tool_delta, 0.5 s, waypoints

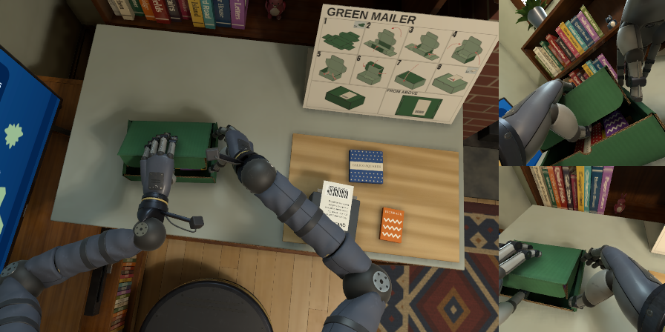R -89 955 269, -57 82 -4, 15 15 98, 78, tips 11 3 125, 21 96 125, 4 96 126, -13 96 121, -28 97 106. L -193 948 264, 4 76 64, -4 65 -76, 55, tips 11 -17 123, 22 -86 125, 5 -86 125, -12 -85 122, -28 -83 109. Base. Camera 1214, 0 97 24, 100 0 0

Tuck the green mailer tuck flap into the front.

R510495502505501517505t504495499i500499500m500500500r500500500l500501500 L500502502499500501485t501479497i500518498m500509499r501507499l500500500 B500500500
